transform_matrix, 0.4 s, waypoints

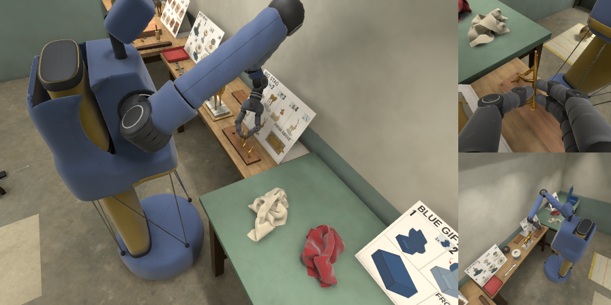R 512 -79 880, -50 -51 -70, -74 67 4, 1, tips 0 -13 175, 15 10 177, -15 11 178. Base. Camera 59 -950 1773, 27 63 -72, 93 -37 2
matrix: -0.452 -0.739 -0.499 0.512 -0.535 0.672 -0.512 -0.079 0.714 0.035 -0.699 0.880; gripper: 0.001; thumb: 0.000 -0.013 0.175; index: 0.015 0.010 0.177; middle: -0.015 0.011 0.178
base: 0.000 0.000 0.000

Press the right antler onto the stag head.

matrix: -0.755 -0.371 -0.541 0.496 -0.302 0.929 -0.215 0.010 0.582 0.000 -0.813 0.961; gripper: 0.000; thumb: 0.000 0.016 0.159; index: 0.015 -0.012 0.166; middle: -0.015 -0.013 0.166
